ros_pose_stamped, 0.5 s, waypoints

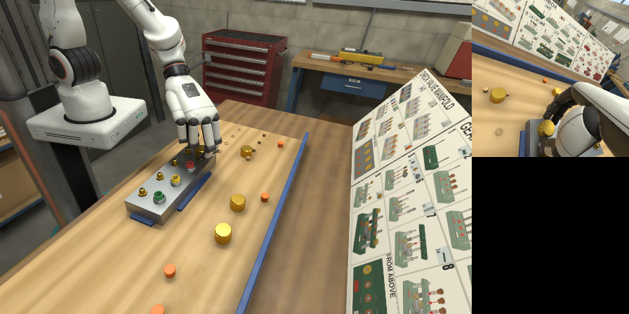R 529 -177 79, -2 0 -100, 72 -69 -1, 36, tips 21 38 176, 34 95 178, 9 95 178, -14 57 94, -31 55 84. Base. Camera 694 -723 454, -10 81 -58, 99 16 6
pose: {position: {x: 0.5286, y: -0.1771, z: 0.0795}, orientation: {x: -0.920, y: -0.392, z: 0.008, w: 0.002}}
gripper: {position: 0.0357}
thumb: {thumb_x: 0.0210, thumb_y: 0.0377, thumb_z: 0.1762}
index: {index_x: 0.0341, index_y: 0.0945, index_z: 0.1782}
middle: {middle_x: 0.0089, middle_y: 0.0950, middle_z: 0.1779}
ring: {ring_x: -0.0140, ring_y: 0.0568, ring_z: 0.0936}
little: {little_x: -0.0306, little_y: 0.0555, little_z: 0.0842}
base: {forward: 0.0000, left: 0.0000, turn_left: 0.000}

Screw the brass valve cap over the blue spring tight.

pose: {position: {x: 0.5296, y: -0.1776, z: 0.0810}, orientation: {x: -0.915, y: -0.404, z: 0.003, w: -0.001}}
gripper: {position: 0.0165}
thumb: {thumb_x: 0.0220, thumb_y: 0.0475, thumb_z: 0.1746}
index: {index_x: 0.0330, index_y: 0.0872, index_z: 0.1764}
middle: {middle_x: 0.0089, middle_y: 0.0886, middle_z: 0.1765}
ring: {ring_x: -0.0140, ring_y: 0.0578, ring_z: 0.0906}
little: {little_x: -0.0296, little_y: 0.0565, little_z: 0.0812}
